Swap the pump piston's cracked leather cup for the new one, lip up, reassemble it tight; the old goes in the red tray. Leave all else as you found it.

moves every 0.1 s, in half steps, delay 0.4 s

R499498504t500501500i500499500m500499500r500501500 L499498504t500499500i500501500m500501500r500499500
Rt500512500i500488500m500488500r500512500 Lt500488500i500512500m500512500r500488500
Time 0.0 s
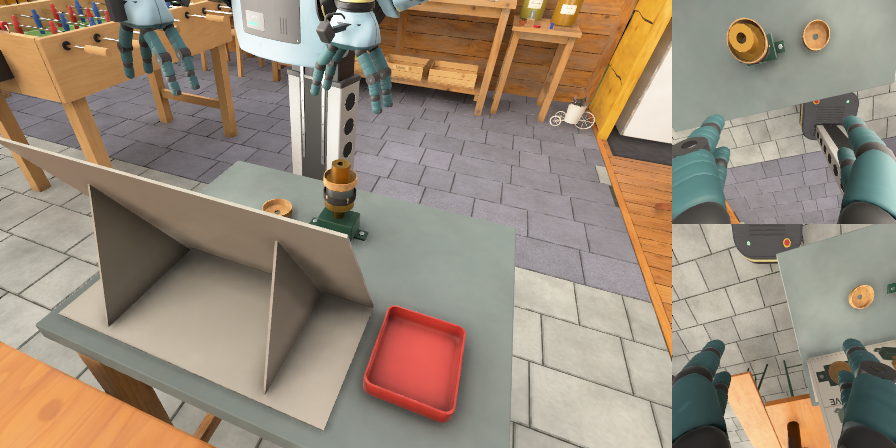C539 R426554418500600500582500442112t519434631i519566631m481566631r481434631e403518489 L509559417500600500419500558112t519566631i519434631m481434631r481566631e573506459

hold
Rt500511500i500489500m500489500r500511500 Lt500489500i500511500m500511500r500489500
R499500504t500510499i500490499m500490499r500510499 Lt500489500i500511500m500511500r500489500
Rt500511500i500490500m500490500r500510500 Lt500489500i500511500m500511500r500489500
Rt500511500i500489500m500489500r500511500 Lt500489500i500511500m500511500r500489500
Rt500512500i500489500m500489500r500511500 Lt500489500i500511500m500511500r500489500
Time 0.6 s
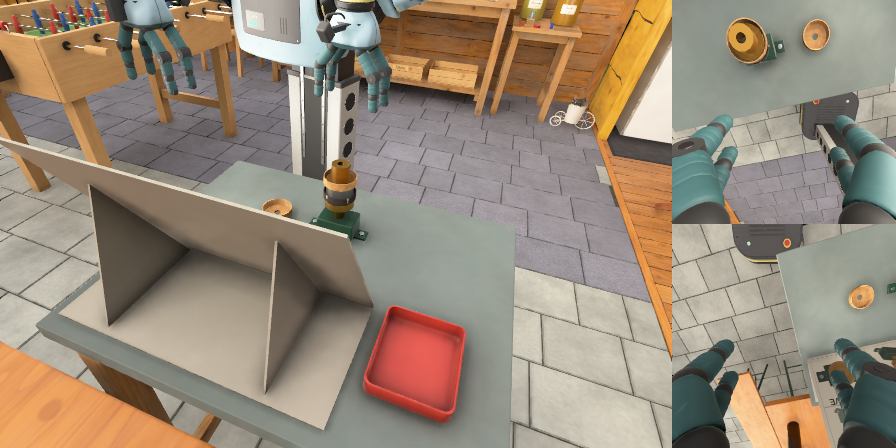C539 R426554418500600500582500442093t519446631i519555632m481555632r481445632e403517489 L509559417500600500419500558093t519554631i519445631m481445631r481555631e573506459

Rt500512500i500489500m500489500r500511500 Lt500496500i500510500m500510500r500491500
Rt500512500i500489500m500489500r500511500 Lt500496500i500504500m500504500r500496500
Rt500510500i500489500m500489500r500511500 Lt500500499i500500499m500500499r500500499
R499498506t500505500i500490500m500490500r500510500 L499498504t500494499i500506499m500506499r500493499
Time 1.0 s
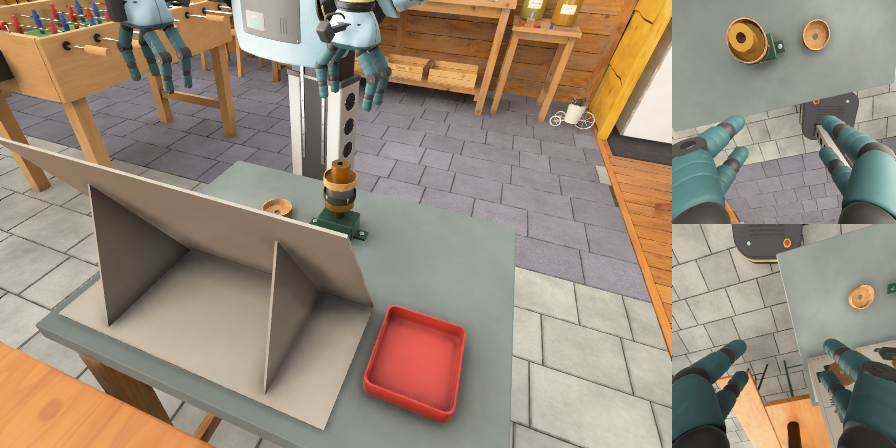C539 R426554418500600500582500442071t519457631i519545631m481545631r481455631e403517489 L509559417500600500419500558071t519543631i519455631m481455631r481545631e573506459

R499498508t500504500i500495500m500495500r500505500 Lt500498500i500504500m500504500r500496500
Ri500497499m500497499r500503499 L499498506t500492500i500513499m500513499r500488499
Rt500507499i500492498m500492498r500508498 Lt500501500i500499500m500499500r500501500
Rt500501500i500498500m500498500r500502500 Lt500502500
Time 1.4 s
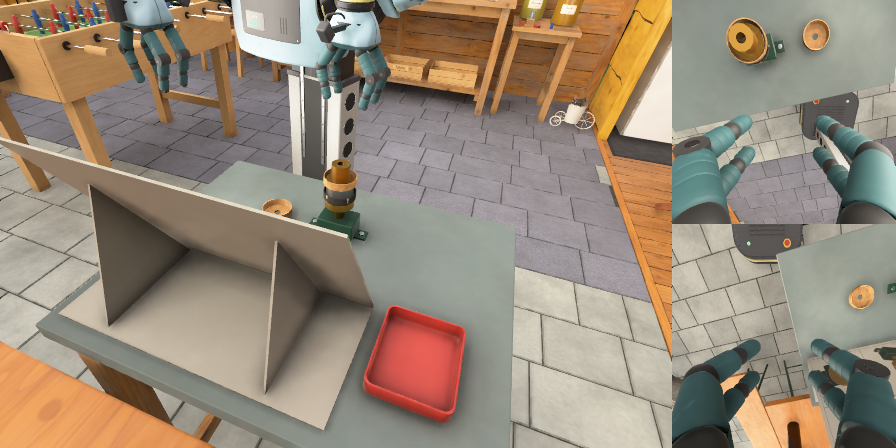C539 R426554418500600500582500442046t519471631i519533632m481533632r481467632e403518489 L509559417500600500418500558061t519538631i519461631m481461631r481539631e573506459

Rt500499500
hold
Ri500501500m500501500r500499500
L500500502500498502500
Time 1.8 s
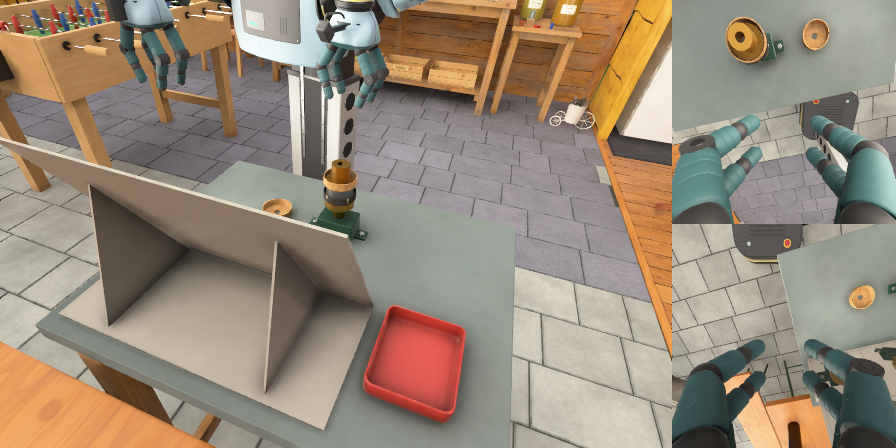C539 R425554418500600500581500442034t519476631i519526631m481526631r481474631e402518489 L509559417500600500418500558050t519534631i519468631m481468631r481532631e573506459

L500502502501496504500e504512499
L498506502503492509500e509526495
L494512501506490513500e512542490
L488518500508488515500e513556484
L478524500511486518500e510568475
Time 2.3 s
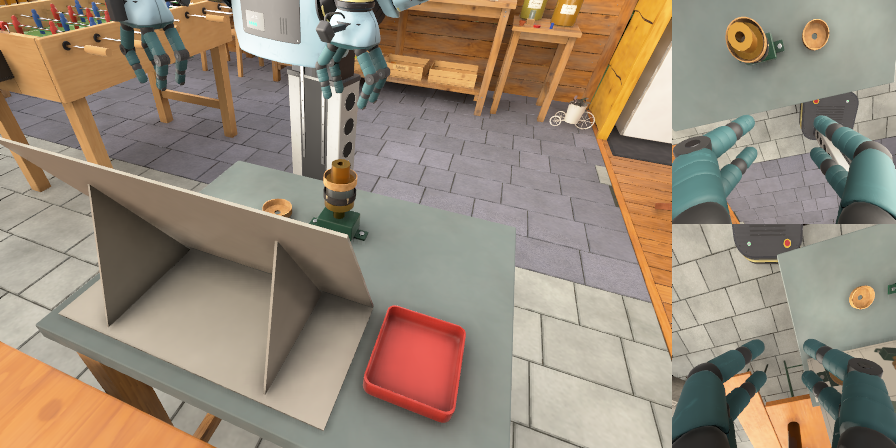C539 R425554418500600500581500442037t519473631i519527631m481527631r481473631e402518489 L509559417500600500418500558057t519537631i519464631m481464631r481536631e573506459

R499498504 L465528503511488518500e503574466
L453528505513490518500e495576457
L440526507514494516500e484574447
L430522507512498512500e470562436
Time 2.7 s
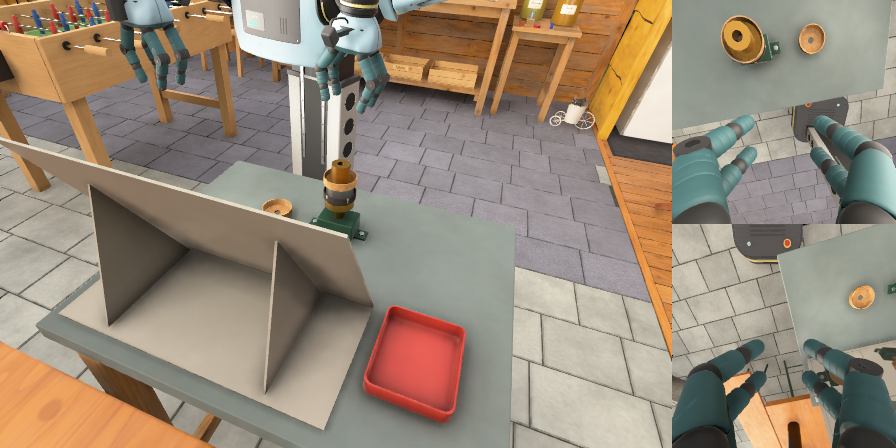C539 R426554418500600500582500442037t519473631i519527631m481527631r481473631e402518489 L508561417493600503416492553057t519537631i519464631m481464631r481536631e575512458

L423518510507504505500e458546431
L423512510502506498500e448530431
L428506509499506494500e442516434
Re504498499 L438502506494506489500e443492440
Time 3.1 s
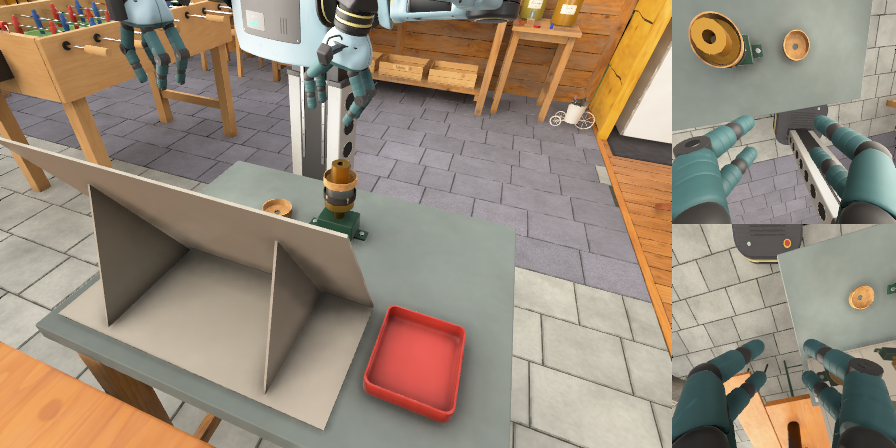C539 R426554418500600500582500442037t519473631i519527631m481527631r481473631e402517489 L499566417481597511414478546057t519537631i519463631m481463631r481536631e573527449

L449498504490504484500e443476448
L462494498485502479500e450458460
L473490494483500479500e453452466
L485488490483496481500e463458478
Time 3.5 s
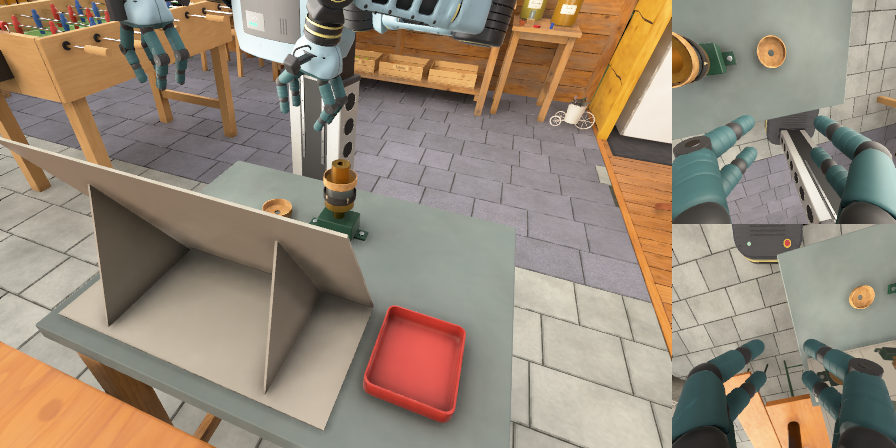C539 R425554418500600500582500442037t519473631i519527631m481527631r481473631e402517489 L487569418482597514415478548057t519537631i519463631m481463631r481536631e565531437

L493488491484496485500e474462488
L497492493488498488500
L499494496493498493500
hold
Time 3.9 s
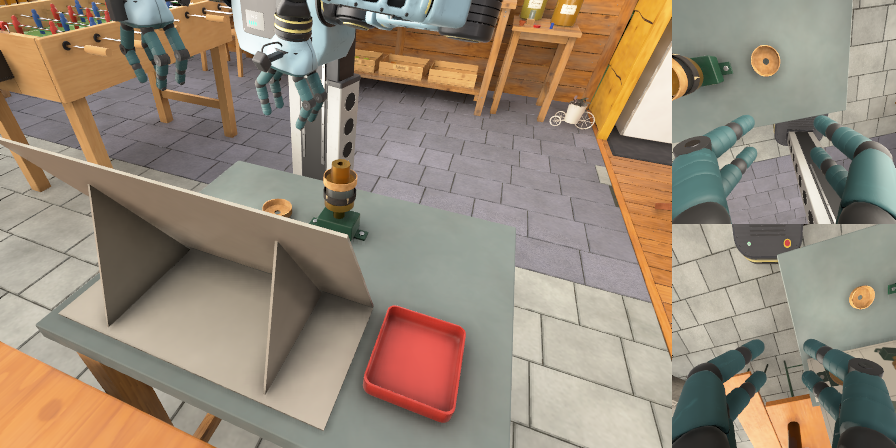C539 R425554418500600500581500442037t519473631i519527631m481527631r481473631e402517489 L481568417492599508414489550057t519537631i519463631m481463631r481536631e558526432

hold
hold
hold
R499500506498496500500
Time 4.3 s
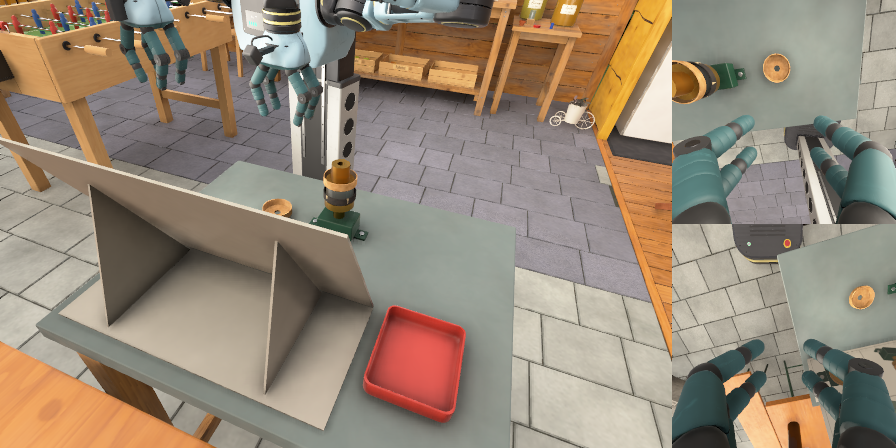C539 R426554418500600500581500442037t519473631i519527631m481527631r481473631e402517489 L480567416500600501413499549057t519537631i519463631m481463631r481536631e555521430

R500498510496488501500
R503500517493476503500e472494510
R505506529493464503500e454488521
R509516548493454503500e439484527
R509530568498446502500e430484535
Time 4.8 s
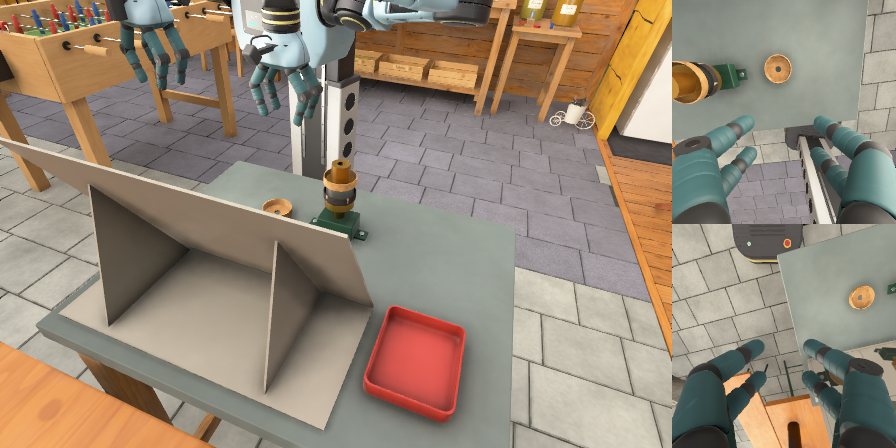C539 R426554418500600500582500443037t519473631i519527631m481527631r481473631e401518489 L480567415500600501413500549057t519537631i519463631m481463631r481536631e554521430

R508540586502444500500e427488541
R507546594508448499500e435488542
R506544590511458498500e448492536
R503534571511472498500e465492527
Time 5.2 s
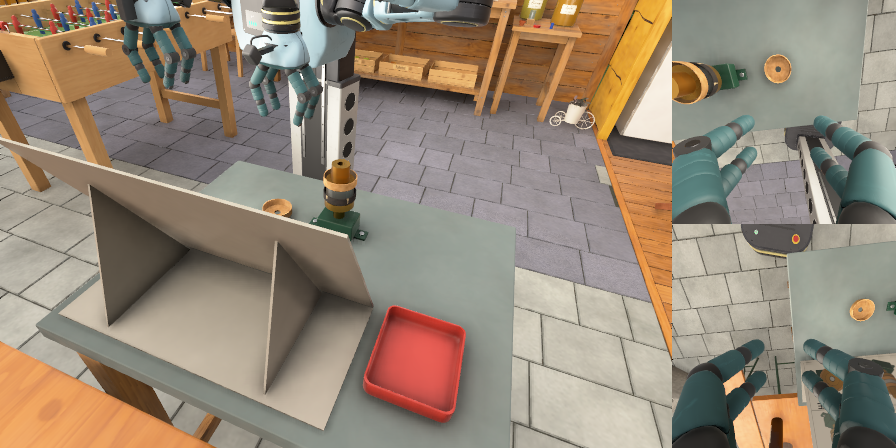C539 R426555422498600496591500458037t519473631i519527631m481527631r481473631e394516492 L480567415500600501413500549057t519537631i519463631m481463631r481536631e554521430

R501520545507484497500
hold
hold
hold
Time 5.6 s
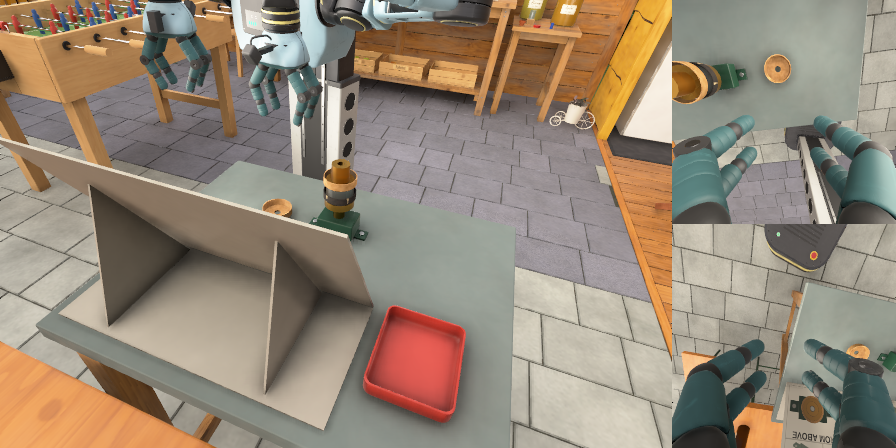C539 R428562436499600497599501487037t519473631i519527631m481527631r481473631e382514499 L480567415500600501413500549057t519537631i519463631m481463631r481536631e554521430

hold
B500503501
B501510502
B502519505
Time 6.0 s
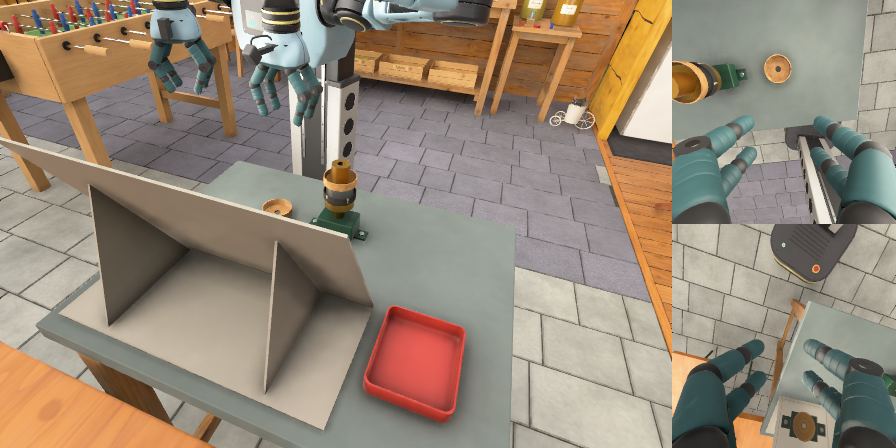C539 R428565441500600499600500494037t519473631i519527631m481527631r481473631e379513501 L480567415500600501413500549057t519537631i519463631m481463631r481536631e554521430

B504528507
B505537509
B505544511
L504500501 B505550512
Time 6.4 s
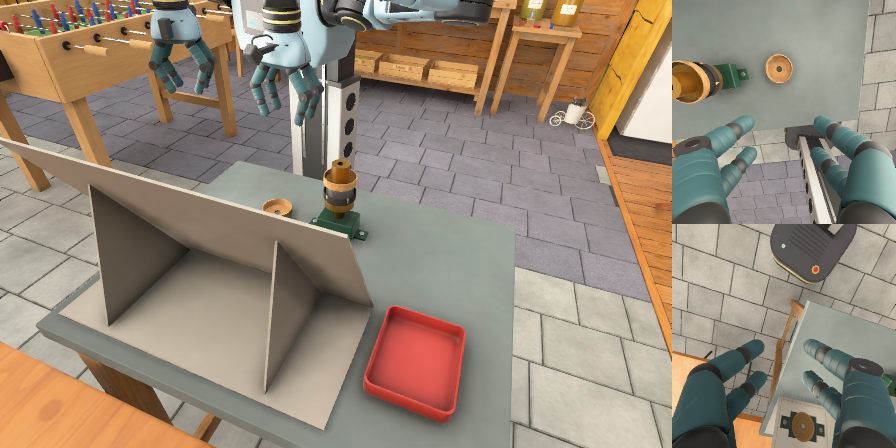C539 R429565440500600499600499495037t519473631i519527631m481527631r481473631e383513498 L482566414500600500413500549057t519537631i519463631m481463631r481536631e558521428

R504498503 B506555513
B507558514
B507560515
B506561515
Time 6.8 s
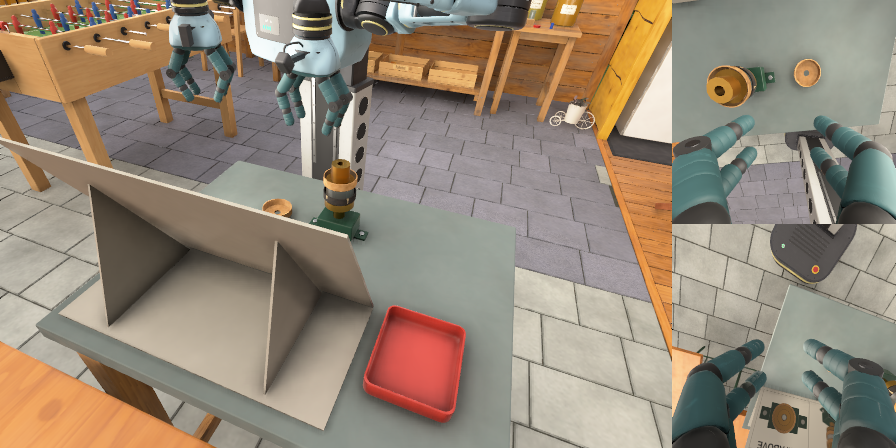C539 R445565427500600500600500497037t519473631i519527631m481527631r481473631e397513483 L498567403500600501411500546057t519537631i519463631m481463631r481536631e575521418

B506560515
B506557515
R499498506500500500500 B506553513
B506548512
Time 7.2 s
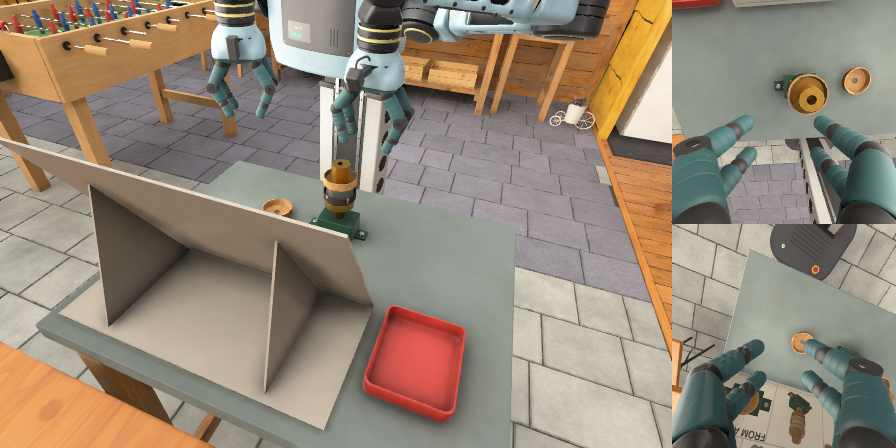C539 R466565411500600500600500501037t519473631i519527631m481527631r481473631e413513467 L519567389500600501410500543057t519537631i519463631m481463631r481536631e593521409

B505542510
B504534508
B503525506
R495498505 B502516504
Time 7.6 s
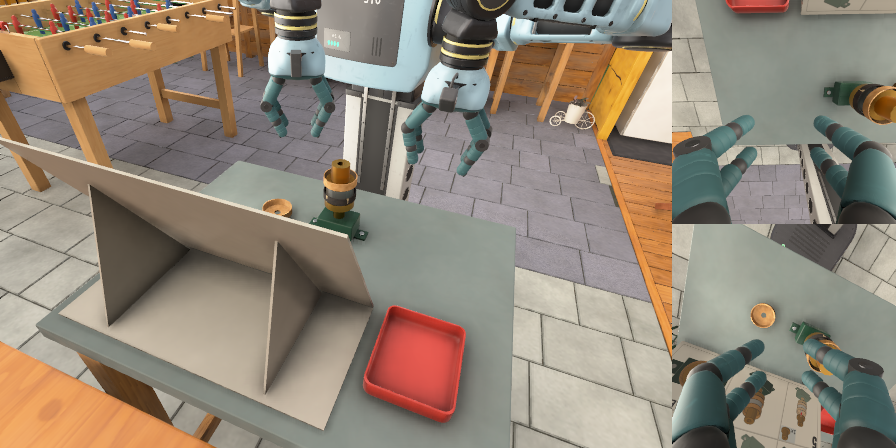C539 R492565393500600500600500506037t519473631i519527631m481527631r481473631e439513445 L547567373500600501408500539057t519537631i519463631m481463631r481536631e621521395

B501507502
hold
hold
hold
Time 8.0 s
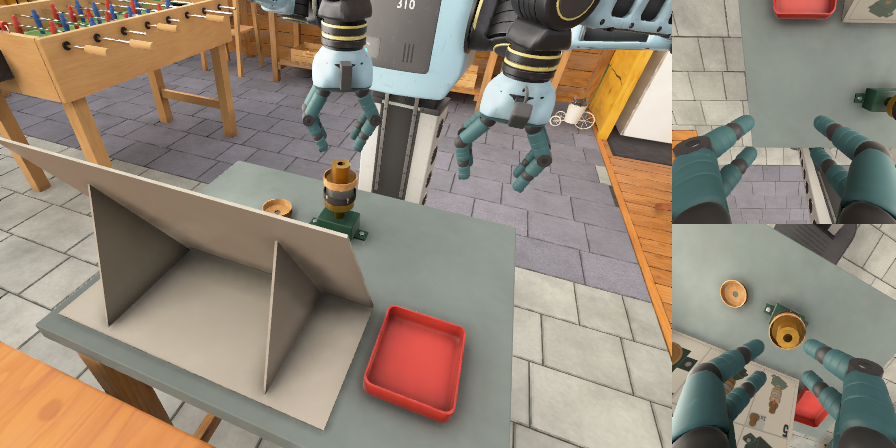C539 R506565384500600500600500508037t519473631i519527631m481527631r481473631e449513436 L561567366500600501407499536057t519537631i519463631m481463631r481536631e632521390

hold
R500516500500512500500
R494534501502524500500
R490554500502532500500
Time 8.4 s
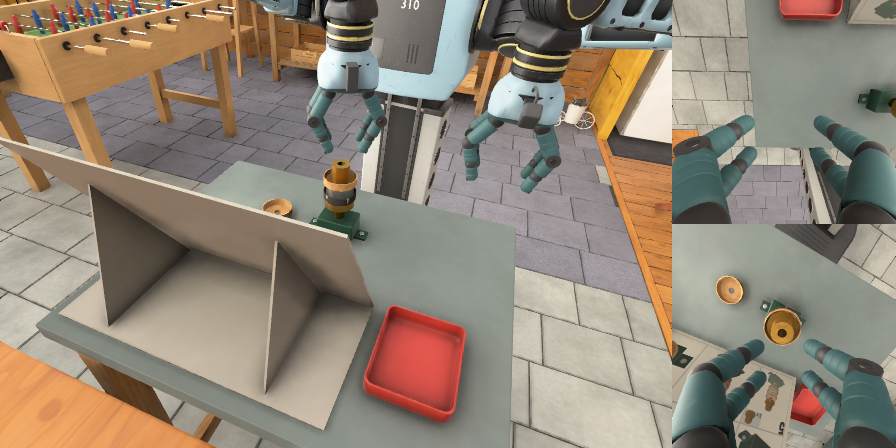C539 R506565384500600500600500508037t519473631i519527631m481527631r481473631e450513436 L561567366500600500407500536057t519537631i519463631m481463631r481536631e633521390

R490562500500530500500
R494560501500520500500
R497550504t500506500i500494500m500494500r500506500
R499532504t500512500i500488500m500488500r500512500
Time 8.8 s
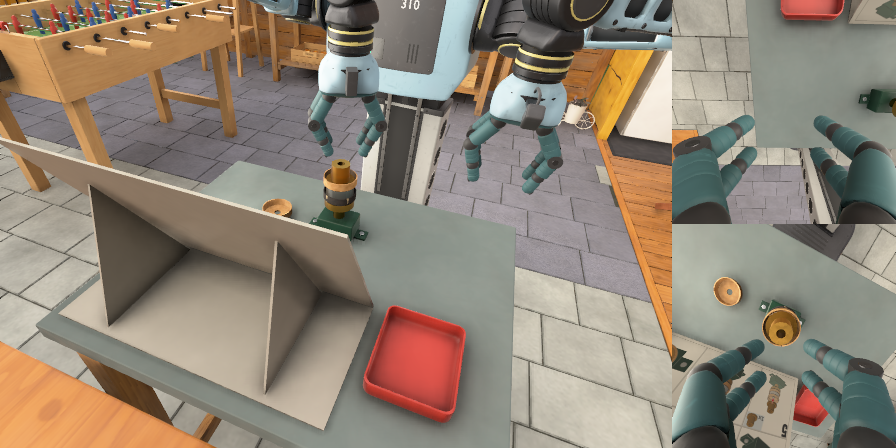C539 R506568383500600501600500500037t519473631i519527631m481527631r481473631e450515436 L562567365500600501407500536057t519537631i519463631m481463631r481536631e633521390

Rt500512500i500488500m500488500r500512500
Rt500502499i500498499m500498499r500502499
Rt500509495i500487494m500490495r500510495
Rt500517492i500474488m500480489r500520489
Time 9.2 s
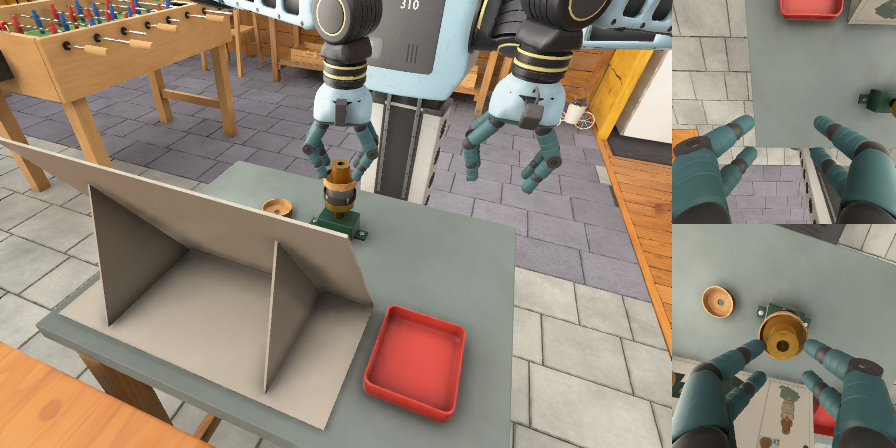C539 R505578383500600501599500489032t519476631i519525631m481525631r481475631e449518435 L561567365500600501407500536057t519537631i519463631m481463631r481536631e633521391

Rt500521491i500469485m500474486r500526486
Rm500481490r500519490
Rt500523491i500469484m500485492r500515492
R500498502498494500500r500515492
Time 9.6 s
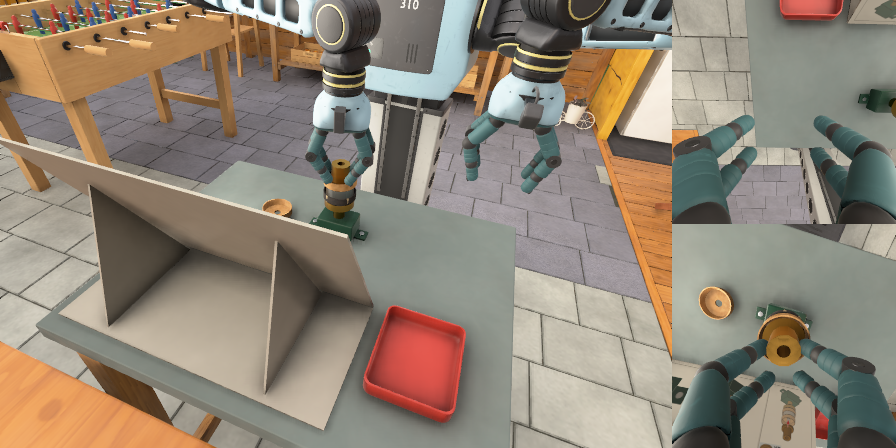C539 R505579383500600501599500489025t519479631i519520630m481514629r481486629e449519435 L561567365500600501407500536057t519537631i519463631m481463631r481536631e633521391

R502498502498484500500m500485492
R506498503498462500500
R510498504500438500500
R513498506500410500500
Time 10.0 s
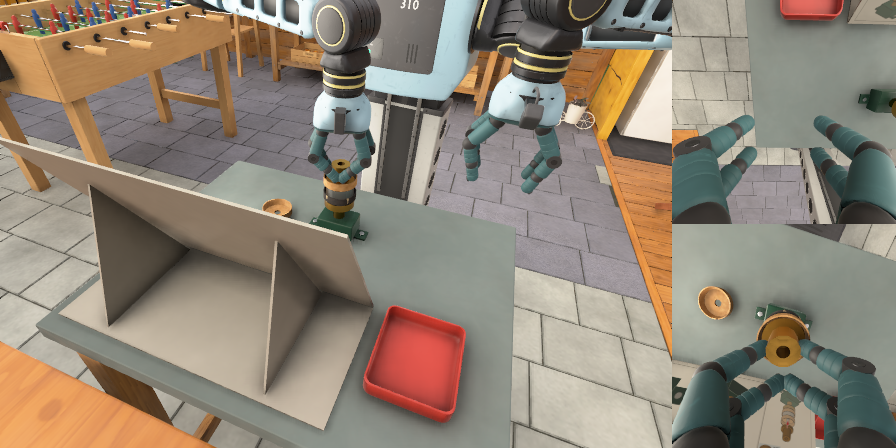C539 R505579383500600501599500489023t518480630i519519630m481505625r481495625e449519435 L561567365500600501407500536057t519537631i519463631m481463631r481536631e633521391

R517498509500384500500
R518498513500366498500
R518498517500358498500
R515498521500356498500
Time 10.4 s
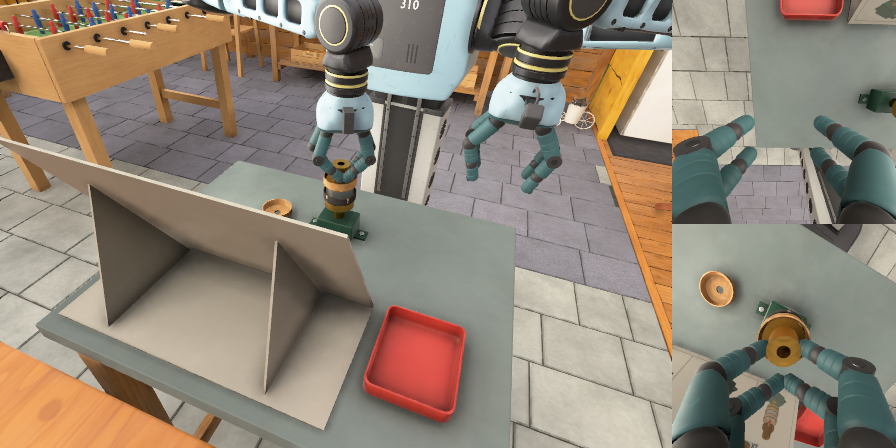C539 R506579383500600501598500521023t519480630i519520630m481505625r481495625e449520434 L561567365500600501407500536057t519537631i519463631m481463631r481536631e633521391

R510498524500354500500
R506498525500354500500
R500498526500354498500
R496498526500354498500
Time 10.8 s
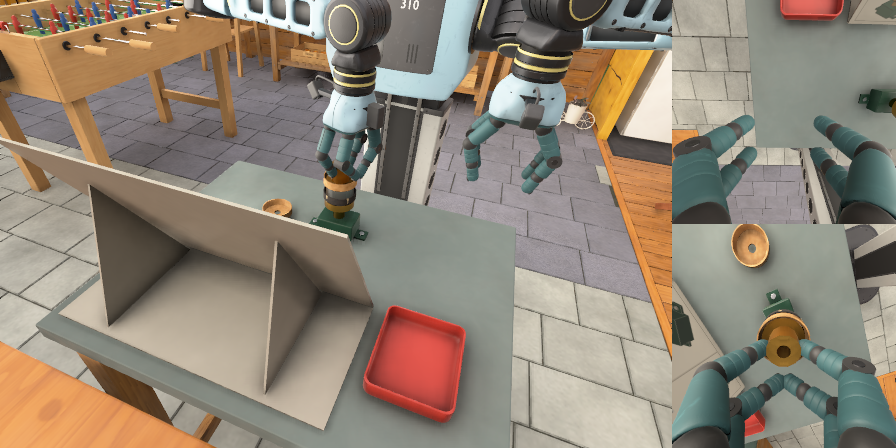C539 R509579385500600501562499579023t519480630i519520630m481505625r481495625e450521434 L561567365500600501407500536057t519537631i519463631m481463631r481536631e633521391

R490498525500354498500
R486498522500354500500
R483498520500354500500
R479498515500354500500
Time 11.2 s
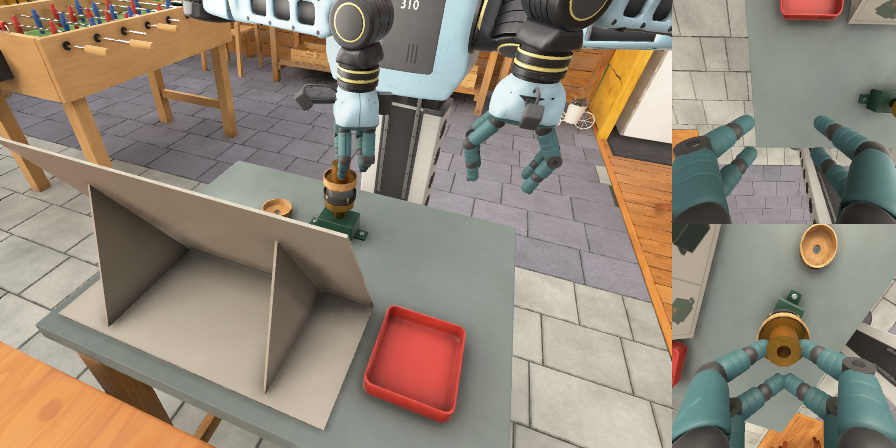C539 R510579389500600501481499598023t519480630i519520630m481505625r481495625e449523434 L561567365500600501407500536057t519537631i519463631m481463631r481536631e633521391

R478498511500354498500
R477498504500354498500
R478498500500354498500
R479498495500354500500
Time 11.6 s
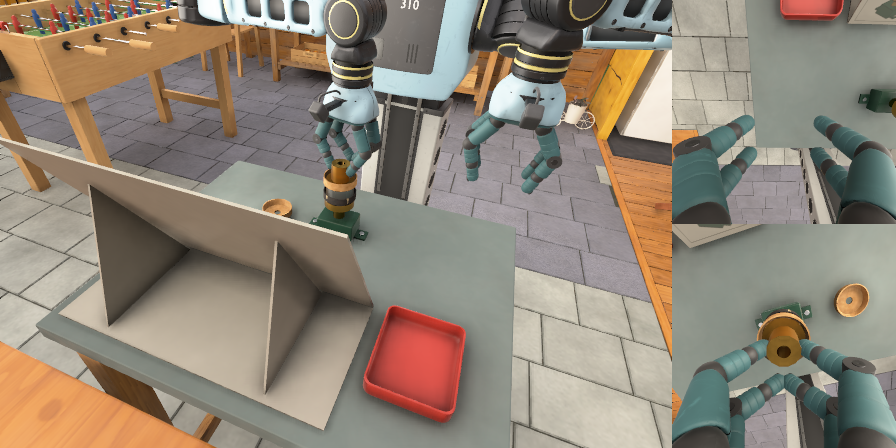C539 R507579392500600501413499550023t519480630i519520630m481505625r481495625e445525436 L561567365500600501407500536057t519537631i519463631m481463631r481536631e633521391

R479498491500352500500
R484500487500352500500
R486500484500354498500
R491500482500354498500
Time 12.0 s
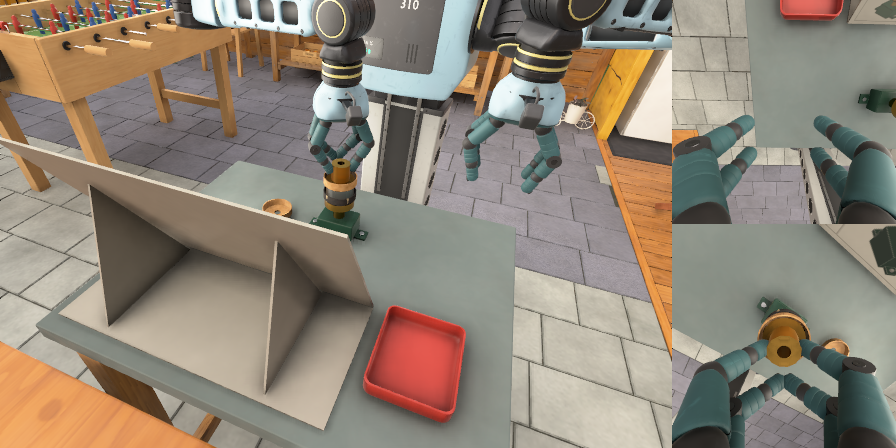C539 R503579392500600501410500457023t519481630i519520630m481505625r481495625e442527438 L561567366500600501407500536057t519537631i519463631m481463631r481536631e633521391

R495498481500354498500i500467483
R501498480498352500500
R505498481498354500500
R506500485500380500500t500511496i500483493m500492496r500508496
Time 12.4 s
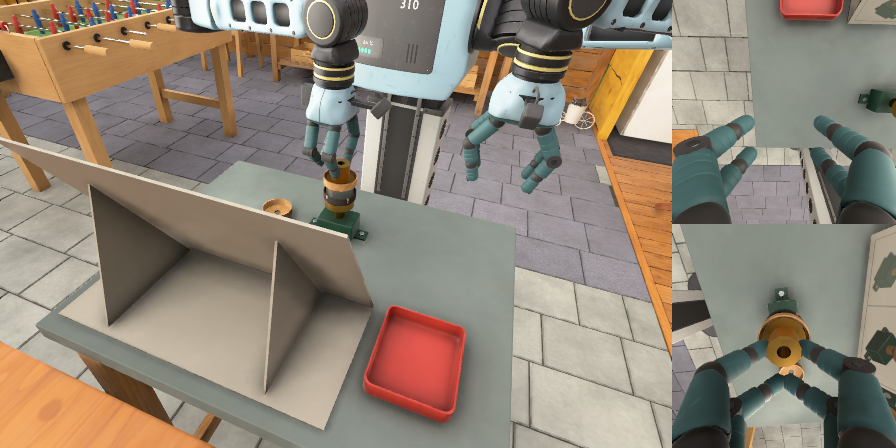C539 R501579389500600501473501404023t519481630i519520630m481505626r481495625e442529438 L561567366500600500407500536057t519537631i519463631m481463631r481536631e633521391

R505500493500426500500t500501500i500501500m500499500r500499500
Rt500498500i500502500m500502500r500498500
Rt500496500i500504500m500504500r500496500
R500500502500502500500t500494500i500506500m500512502r500489502
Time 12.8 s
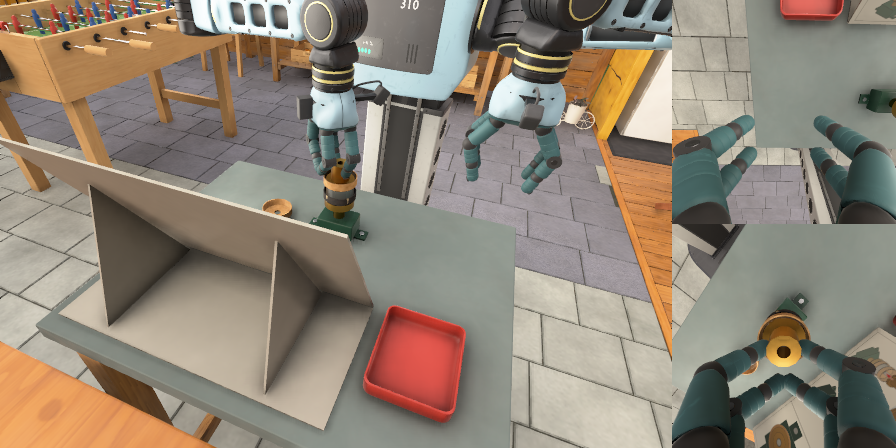C539 R501579386500600501546501411023t519480630i519520630m481505626r481495625e444529437 L561567365500600501407500536057t519537631i519463631m481463631r481536631e633521391

R497498504500508500500t500493500i500507500m500515503r500486503
R497498508500536500500t500497500i500503500m500515504r500486504
R494498515500580500500m500511503r500490503e489492508
R493498521500620500500r500493502
